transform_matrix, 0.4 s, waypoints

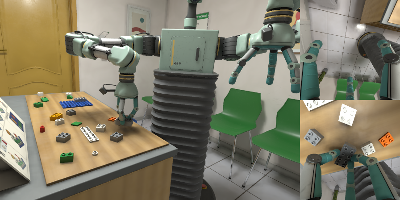R 381 -211 53, 0 0 -100, -100 -2 0, 21, tips 0 -36 147, 7 6 145, -6 6 145. L 482 227 249, 0 0 -100, 0 -100 0, 142, tips 0 82 147, 71 -41 147, -71 -41 147. Base. Camera 1025 23 298, -95 -20 -23, -22 97 6
right matrix: 0.015 -1.000 0.000 0.381 -1.000 -0.015 0.000 -0.211 0.000 0.000 -1.000 0.053; gripper: 0.021; thumb: 0.000 -0.036 0.147; index: 0.007 0.006 0.145; middle: -0.006 0.006 0.145
left matrix: 1.000 0.000 -0.003 0.482 0.000 -1.000 -0.001 0.227 -0.003 0.001 -1.000 0.249; gripper: 0.142; thumb: 0.000 0.082 0.147; index: 0.071 -0.041 0.147; middle: -0.071 -0.041 0.147
base: 0.000 0.000 0.000

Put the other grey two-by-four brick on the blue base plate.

right matrix: 0.185 -0.983 0.001 0.343 -0.983 -0.185 0.002 -0.330 -0.002 -0.001 -1.000 0.067; gripper: 0.006; thumb: 0.000 -0.024 0.143; index: 0.003 -0.002 0.141; middle: -0.001 -0.005 0.140
left matrix: 1.000 0.001 0.000 0.482 0.001 -1.000 0.000 0.227 0.000 0.000 -1.000 0.249
base: 0.000 0.000 0.001
